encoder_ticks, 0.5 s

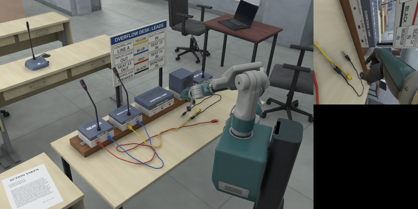R joints 21 96 -47 96 31 -45 38, 435 -648 106, -12 -61 -78, 98 -19 0, 17, tips 15 24 124, 15 70 125, 6 43 74, -10 41 66, -22 39 59. Torso joints 650. Base. Camera -28 891 1128, 34 -77 -55, -91 -41 0
2282,3138,1511,3138,2406,1535,2484,17,15,24,124,15,70,125,6,43,74,-10,41,66,-22,39,59,650,0,0,2048

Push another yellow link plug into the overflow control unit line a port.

2247,3120,1458,3027,2368,1609,2557,17,16,24,124,15,70,125,6,44,75,-10,41,66,-21,39,59,650,0,0,2048
